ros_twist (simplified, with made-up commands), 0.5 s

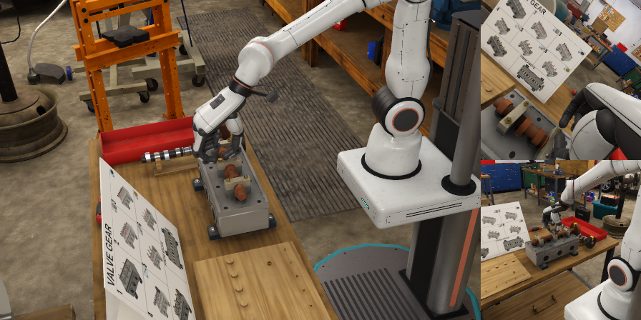R 562 -7 152, -1 1 -100, 99 13 -1, 3, tips 24 50 155, 26 84 157, 9 63 100, -14 57 88, -30 55 79. Base. Camera 758 1172 958, -17 -81 -56, -97 24 -5

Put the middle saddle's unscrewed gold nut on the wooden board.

twist: {linear: {x: -0.002, y: -0.001, z: 0.002}, angular: {x: 0.00, y: 0.01, z: -0.68}}
gripper: {position: 0.002}
thumb: {thumb_x: 0.000, thumb_y: 0.000, thumb_z: 0.000}
index: {index_x: 0.000, index_y: 0.000, index_z: 0.000}
middle: {middle_x: 0.000, middle_y: -0.003, middle_z: 0.007}
ring: {ring_x: 0.000, ring_y: 0.001, ring_z: 0.004}
little: {little_x: 0.000, little_y: 0.001, little_z: 0.009}
cmd_vel: {linear: {x: 0.000, y: 0.000}, angular: {z: 0.000}}
